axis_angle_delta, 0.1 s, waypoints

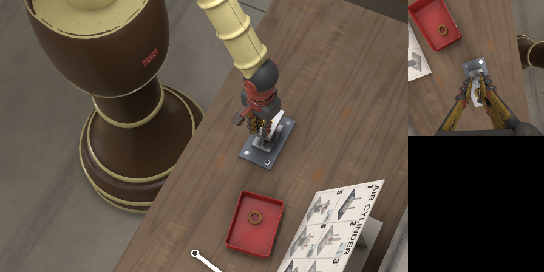R 601 13 143, 0 -1 -100, -100 3 0, 19. Camera 1104 -602 1767, -34 28 -90, 75 66 -8

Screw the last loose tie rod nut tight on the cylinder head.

position: 0.5 0.3 -0.1; rotation: 0.00 0.01 1.00 55.6
